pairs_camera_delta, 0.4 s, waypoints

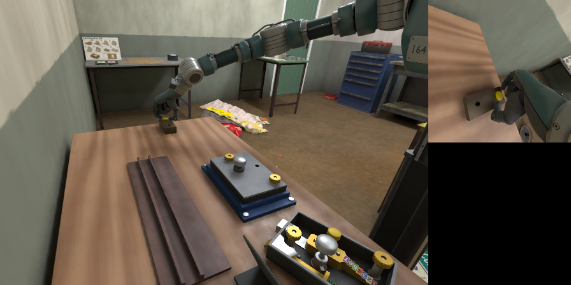R -190 -87 904, -4 89 45, -94 -18 28, 19, tips 16 23 106, 17 70 108, 6 43 74, -10 40 66, -21 39 59. Base. Camera 361, 4 -89 -45

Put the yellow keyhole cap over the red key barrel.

position x=+1 y=+4 z=+2 rotation rx=-0.1 ry=-0.1 rz=+0.3 grip=-1 thumb thumb_x=+1 thumb_y=+2 thumb_z=+0 index index_x=+0 index_y=-2 index_z=+0 middle middle_x=+0 middle_y=+0 middle_z=+0 ring ring_x=+0 ring_y=+0 ring_z=+0 little little_x=+1 little_y=+0 little_z=+0 | base forward=+0 left=+0 turn_left=+0.0
